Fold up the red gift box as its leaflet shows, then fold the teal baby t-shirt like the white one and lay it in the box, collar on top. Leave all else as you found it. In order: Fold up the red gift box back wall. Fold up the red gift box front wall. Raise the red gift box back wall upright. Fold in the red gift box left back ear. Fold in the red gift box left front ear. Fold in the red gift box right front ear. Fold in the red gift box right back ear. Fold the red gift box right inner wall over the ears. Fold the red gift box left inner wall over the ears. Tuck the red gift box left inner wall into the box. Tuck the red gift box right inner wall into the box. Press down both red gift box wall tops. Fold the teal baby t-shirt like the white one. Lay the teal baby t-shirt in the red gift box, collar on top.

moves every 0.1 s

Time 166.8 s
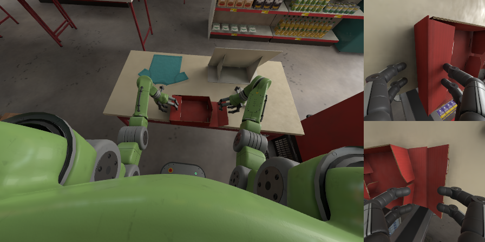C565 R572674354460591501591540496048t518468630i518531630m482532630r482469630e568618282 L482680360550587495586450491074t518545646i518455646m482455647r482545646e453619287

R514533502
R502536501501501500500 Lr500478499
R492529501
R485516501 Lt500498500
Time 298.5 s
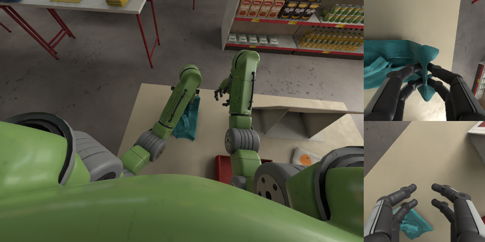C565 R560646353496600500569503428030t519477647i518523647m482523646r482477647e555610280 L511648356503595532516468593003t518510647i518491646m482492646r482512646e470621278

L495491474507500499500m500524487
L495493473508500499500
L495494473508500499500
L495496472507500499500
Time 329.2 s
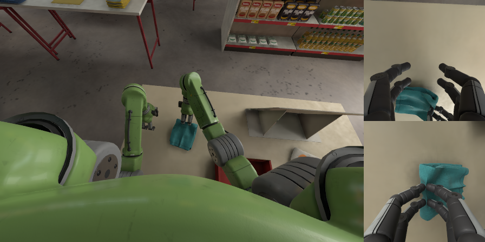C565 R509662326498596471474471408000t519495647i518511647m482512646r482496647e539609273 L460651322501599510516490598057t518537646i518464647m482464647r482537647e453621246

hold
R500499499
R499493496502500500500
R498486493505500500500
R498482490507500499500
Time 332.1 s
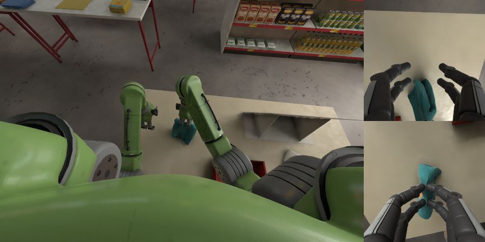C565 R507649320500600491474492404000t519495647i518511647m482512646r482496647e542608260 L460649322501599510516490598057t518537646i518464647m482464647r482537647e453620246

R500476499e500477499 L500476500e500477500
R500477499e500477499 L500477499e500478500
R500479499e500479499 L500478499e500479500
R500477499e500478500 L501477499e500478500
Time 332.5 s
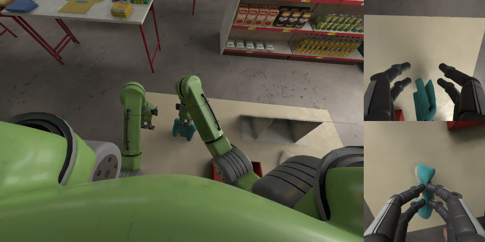C565 R507649320500600491474492404000t519495647i518511647m482512646r482496647e542608260 L460649322501599510516490598057t518537646i518464647m482464647r482537647e453620246

R501477499e500478500 L501477499e500477500
R501477499e500477499 L500477499e500477500
R501478499e500478499 L500478499e500478500
R500479499e500479499 L500479499e500480499
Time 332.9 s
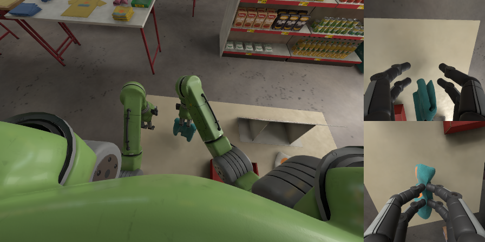C565 R507649320500600491474492404000t519495647i518511647m482512646r482496647e542608260 L460649322501599510516490598057t518537646i518464647m482464647r482537647e453620246

R500483499e501483499 L501484499e499483499
R500490499e501489499 L501490499e499489499
hold
hold
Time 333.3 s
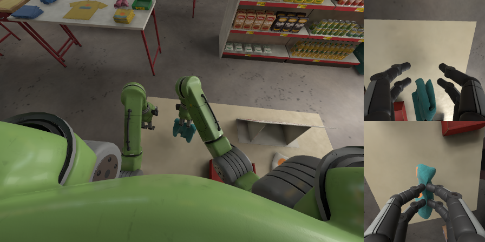C565 R507650320500600491474492404000t519495647i518511647m482512646r482496647e542608260 L460650322501599510516490598057t518537646i518464647m482464647r482537647e453620246

L500499499
hold
hold
hold
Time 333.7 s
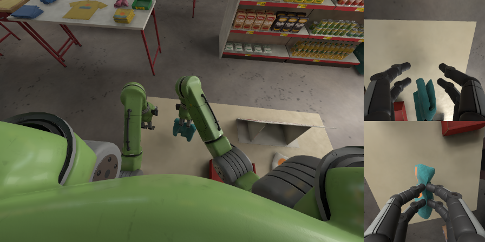C565 R507650320500600491474492404000t519495647i518511647m482512646r482496647e542608260 L460650322501599510516490598057t518537646i518464647m482464647r482537647e453620246

hold
hold
hold
hold
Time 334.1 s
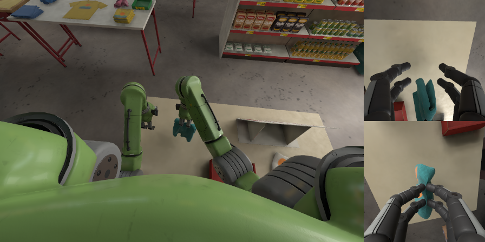C565 R507650320500600491474492404000t519495647i518511647m482512646r482496647e542608260 L460650322501599510516490598057t518537646i518464647m482464647r482537647e453620246

hold
hold
hold
hold
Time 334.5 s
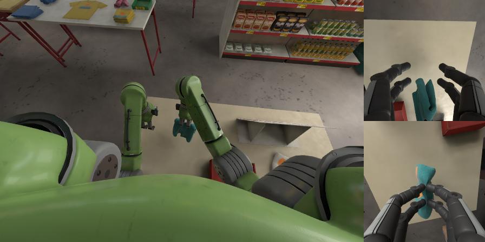C565 R507650320500600491474492404000t519495647i518511647m482512646r482496647e542608260 L460650322501599510516490598057t518537646i518464647m482464647r482537647e453620246

hold
hold
hold
hold
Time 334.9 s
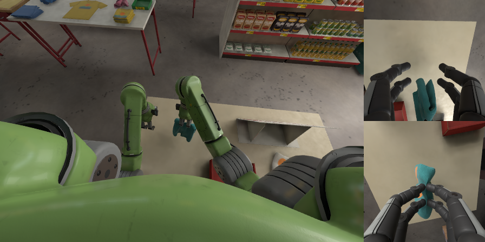C565 R507650320500600491474492404000t519495647i518511647m482512646r482496647e542608260 L460650322501599510516490598057t518537646i518464647m482464647r482537647e453620246

hold
hold
hold
hold
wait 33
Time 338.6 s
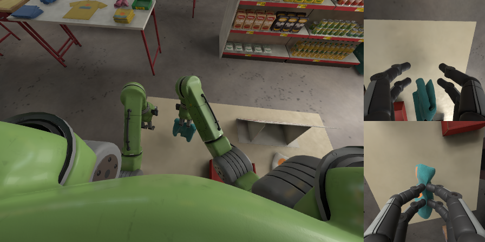C565 R507650320500600491474492404000t519495647i518511647m482512646r482496647e542608260 L460650322501599510516490598057t518537646i518464647m482464647r482537647e453620246

R500499498501498500500
R500498498502493501500
R501497499502487502500e501503497
R501497499502483502500
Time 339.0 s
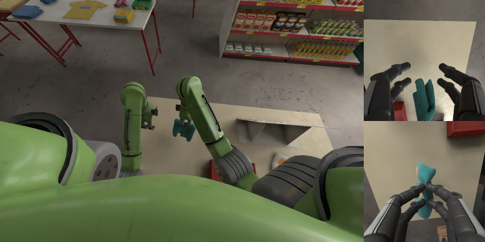C565 R507649320500600493486493401000t519495647i518511647m482512646r482496647e543608259 L460649322501599510516490598057t518537646i518464647m482464647r482537647e453619246

R501498499502482502500
R500497498503483502500
R500497499503483502500
R500497499503483502500
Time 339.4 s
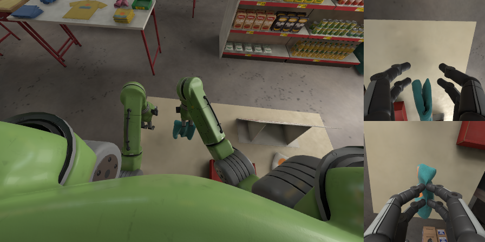C565 R507648320498600497511497401000t519495647i518511647m482512646r482496647e544608257 L460649322501599510516490598057t518537646i518464647m482464647r482537647e453619246

R501498499503482502500
R501498498503482502500
R501498498502483502500
R500497499502483502500
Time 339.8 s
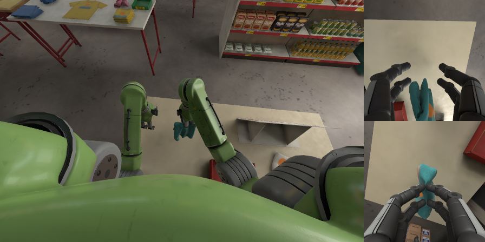C565 R507648319496600499535501406000t519495647i518511647m482512646r482496647e545608255 L460649322501599510516490598057t518537646i518464647m482464647r482537647e453619246

R500497499503483502500
R501497499503483502500
R501497499503483502500
R501498499503483502500
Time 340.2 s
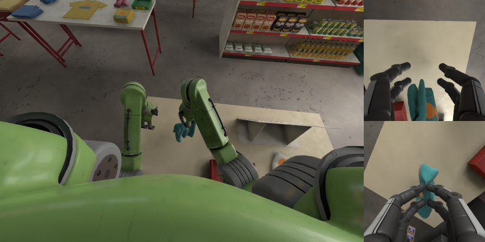C565 R507647320493600502557506418000t520495647i518511647m482511646r482496647e546608254 L460649322501599510516490598057t518537646i518464647m482464647r482537647e453619246

R500498498502482502500
R500497499502482502500
R500497499503483502500
R501498499503483502500
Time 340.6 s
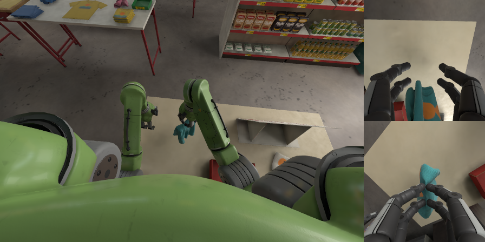C565 R507646319489599503575510435000t520495647i518511647m482511646r482496647e547609253 L460649322501599510516490598057t518537646i518464647m482464647r482537647e453619246

R501498499502483502500
R501497499502483502500
R500497499503483502500
R500498499503482502500
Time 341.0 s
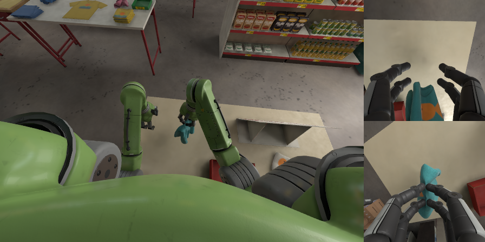C565 R507645320486599504588514455000t520495647i518510647m482511646r482496647e547609252 L460649322501599510516490598057t518537646i518464647m482464647r482537647e453619246

R500498499503482502500
R501498499502483502500
R501497499502483502500
R501497499502483502500
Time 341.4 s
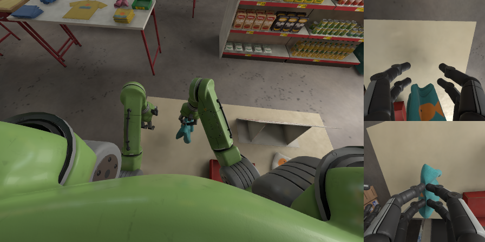C565 R507644320482598503596518479000t520495647i518510647m482511646r482496647e548609252 L460649322501599510516490598057t518537646i518464647m482464647r482537647e453619246

R500498499503484502500
R500499499502489502500
hold
hold
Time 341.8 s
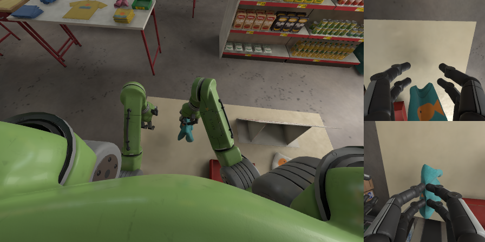C565 R507644320480598503598520492000t520495647i518510647m482511646r482496647e548609251 L460649322501599510516490598057t518537646i518464647m482464647r482537647e453619246

hold
hold
hold
hold
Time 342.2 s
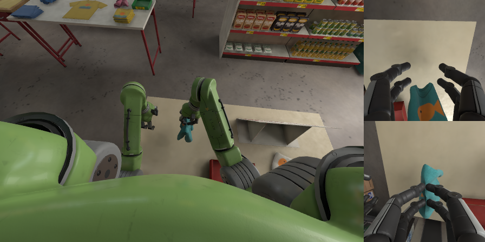C565 R507644320480598503598520492000t520495647i518510647m482511646r482496647e548609251 L460649322501599510516490598057t518537646i518464647m482464647r482537647e453619246

hold
hold
hold
hold
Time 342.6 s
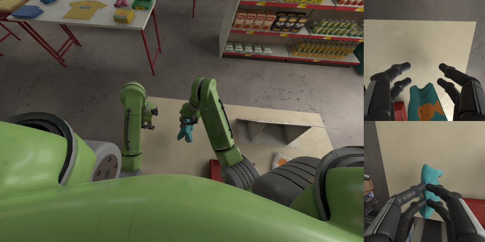C565 R507644320480598503598520492000t520495647i518510647m482511646r482496647e548609251 L460649322501599510516490598057t518537646i518464647m482464647r482537647e453619246

hold
hold
hold
hold
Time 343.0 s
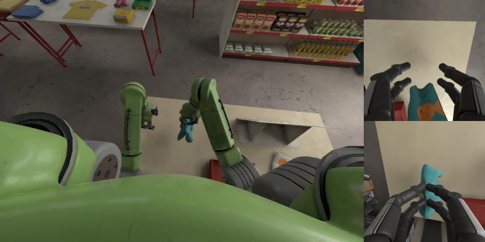C565 R507644320480598503598520492000t520495647i518510647m482511646r482496647e548609251 L460649322501599510516490598057t518537646i518464647m482464647r482537647e453619246

hold
hold
hold
hold
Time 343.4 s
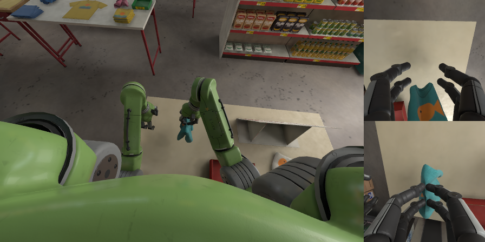C565 R507644320480598503598520492000t520495647i518510647m482511646r482496647e548609251 L460649322501599510516490598057t518537646i518464647m482464647r482537647e453619246

hold
hold
hold
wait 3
B495496500
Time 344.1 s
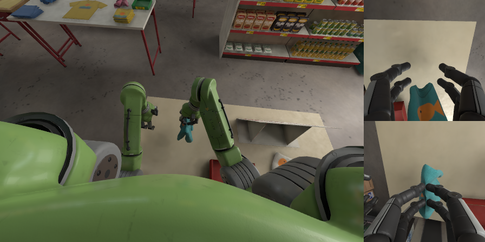C565 R507644320480598503598520492000t520495647i518510647m482511646r482496647e548609251 L460649322501599510516490598057t518537646i518464647m482464647r482537647e453619246

B488489500
B479480500
B472473500
B464466500
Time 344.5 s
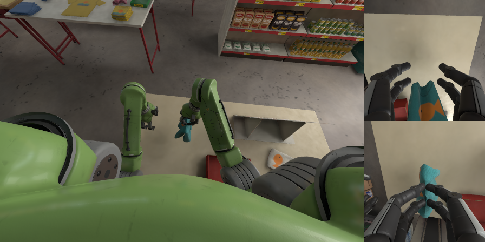C565 R508644318480598502598520491000t520495647i518510647m482511646r482496647e548609251 L461649321501600510516490598057t518537646i518464647m482464647r482537647e453619246

B458461500
B453457500
B451454500
B449452500
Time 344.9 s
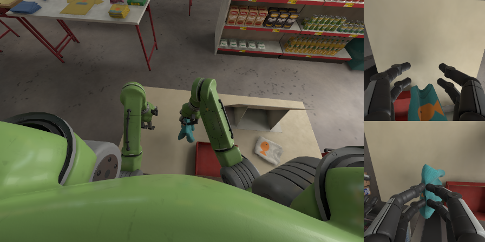C565 R507644319480598503598520492000t520495647i518510647m482511646r482496647e546609254 L460649322501599510516490598057t518537646i518464647m482464647r482537647e451619249

B449452500
B449453500
B452455500
B455458500
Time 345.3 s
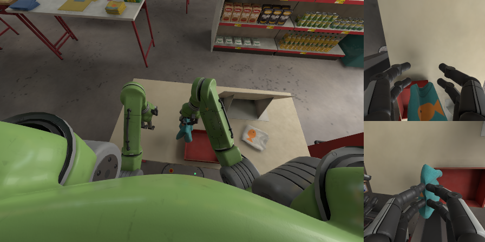C565 R507644320480598503598520492000t520495647i518510647m482511646r482496647e546609254 L459649322501599510516490598057t518537646i518464647m482464647r482537647e451619249

B460463499
R499500501 B466468499
B473475500
B482483501
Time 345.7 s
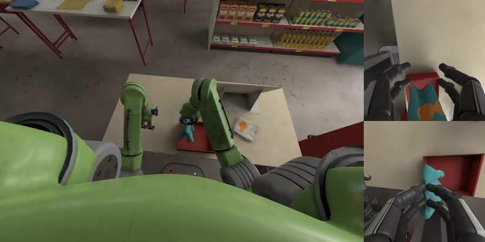C565 R507644320480598503597521492000t520495647i518510647m482511646r482496647e546609254 L459649323501599511516490598057t518537646i518464647m482464647r482537647e451620249

B490491500
hold
hold
hold
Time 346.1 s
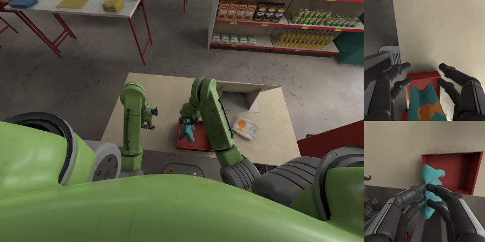C565 R507644319480598503598520492000t520495647i518510647m482511646r482496647e548609251 L460649322501599510515490598057t518537646i518464647m482464647r482537647e453619246

hold
hold
hold
hold
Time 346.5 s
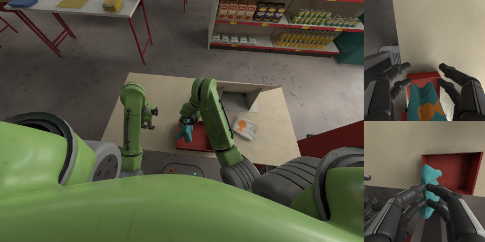C565 R507644319480598503598520492000t520495647i518510647m482511646r482496647e548609251 L460649322501599510516490598057t518537646i518464647m482464647r482537647e453619246

hold
hold
hold
hold
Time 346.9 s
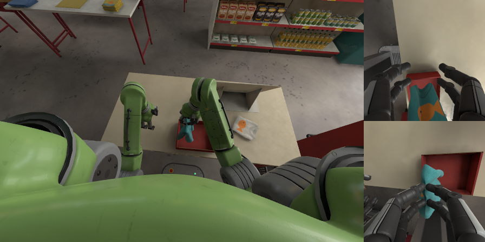C565 R507644319480598503598520491000t520495647i518510647m482511646r482496647e548609251 L460649322501599510516490598057t518537646i518464647m482464647r482537647e453619246

hold
hold
hold
hold
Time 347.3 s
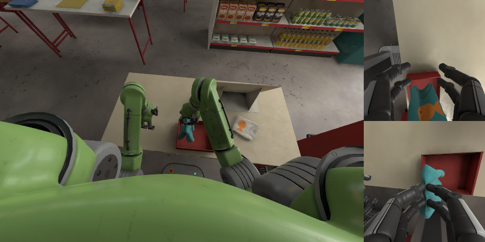C565 R507644320480598503598520492000t520495647i518510647m482511646r482496647e548609251 L460649322501599510516490598057t518537646i518464647m482464647r482537647e453619246

hold
hold
hold
hold
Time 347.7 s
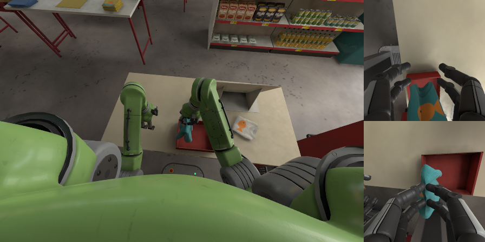C565 R507644319480598503598520492000t520495647i518510647m482511646r482496647e548609251 L460649322501599510516490598057t518537646i518464647m482464647r482537647e453619246

hold
hold
hold
hold
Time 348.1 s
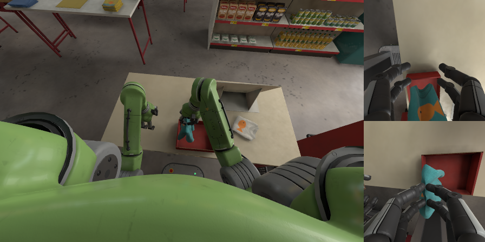C565 R507644319480598503598520492000t520495647i518510647m482511646r482496647e548609251 L460649322501599510516490598057t518537646i518464647m482464647r482537647e453619246

hold
hold
hold
hold
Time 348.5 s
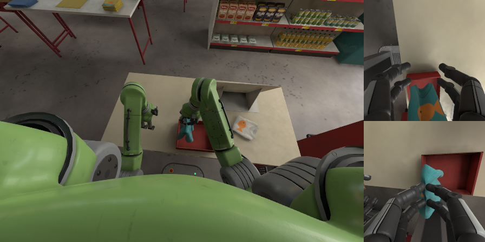C565 R507644319480598503598520492000t520495647i518510647m482511646r482496647e548609251 L460649322501599510516490598057t518537646i518464647m482464647r482537647e453619246

hold
hold
hold
hold
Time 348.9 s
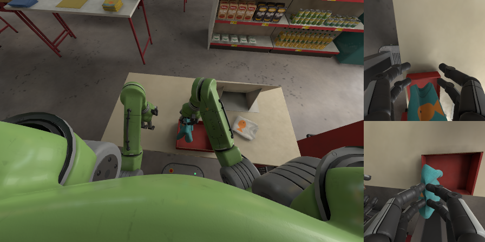C565 R507644319480598503598520492000t520495647i518510647m482511646r482496647e548609251 L460649322501599510516490598057t518537646i518464647m482464647r482537647e453619246

hold
hold
hold
hold
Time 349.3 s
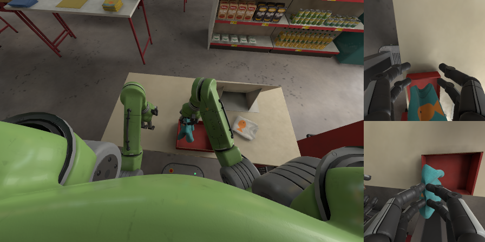C565 R507644319480598503598520492000t520495647i518510647m482511646r482496647e548609251 L460649322501599510516490598057t518537646i518464647m482464647r482537647e453619246

hold
hold
Le500505503
R497499500 L496504501
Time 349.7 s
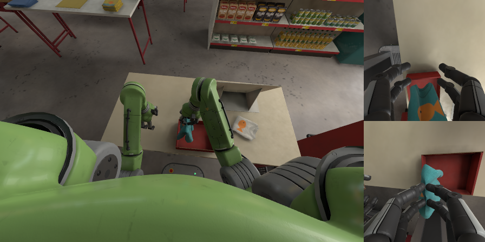C565 R507643320480598503598520491000t520495647i518510647m482511646r482496647e548609252 L460649322501599510516490598057t518537646i518464647m482464647r482537647e453619246

R490500501 L487517507
R481500503499500500500 L478528512
R500500500500500500500 L500500500
hold
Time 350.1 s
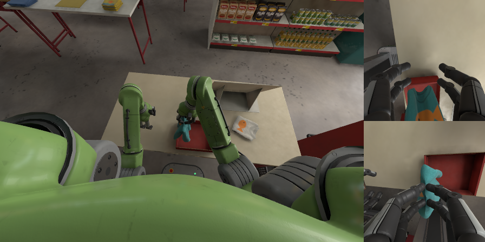C565 R505643320480598502598520491000t520495647i518510647m482511646r482496647e547609253 L457652323501599510516490598057t518537646i518464647m482464647r482537647e454624248

hold
hold
hold
hold
